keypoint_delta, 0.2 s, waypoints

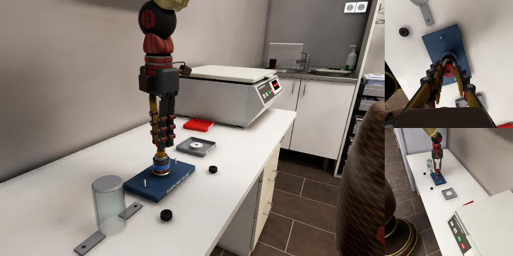R -76 237 575, 0 100 0, -70 0 72, 26. Base. Camera 1112, 1 34 94, 100 -2 0

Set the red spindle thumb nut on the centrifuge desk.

R501500499496500504503500497 B500500500
